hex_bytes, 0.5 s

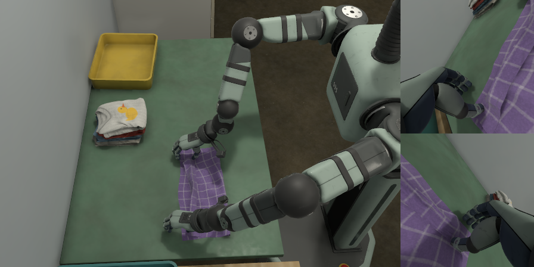R -56 1121 781, -15 99 0, -99 -15 -4, 38, tips 12 14 104, 17 64 105, 4 65 105, -11 65 102. L -68 1120 522, -14 99 4, 94 14 -30, 39, tips 13 -14 105, 17 -65 105, 3 -65 105, -10 -65 102. Base. Camera 1920, -1 79 62, 100 1 0

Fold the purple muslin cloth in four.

77699183F80080080086380080080080080080080080080080080080075670B82880080080085D800800800800800800800800800800800800800800800
